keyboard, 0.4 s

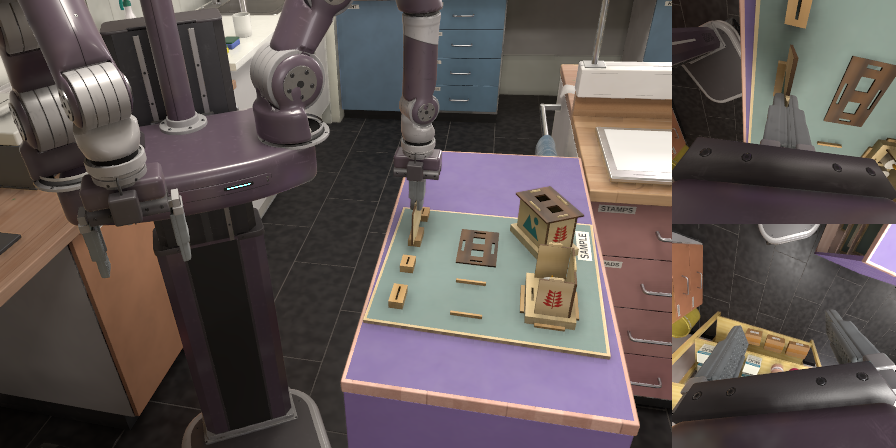R -284 439 620, 0 100 0, 96 0 28, 94. L 135 665 1087, -1 100 0, 96 1 -28, 3. Base. Camera 773, -4 55 84, 100 7 0

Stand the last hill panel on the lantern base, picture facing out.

L> d28 r42 s39 x3
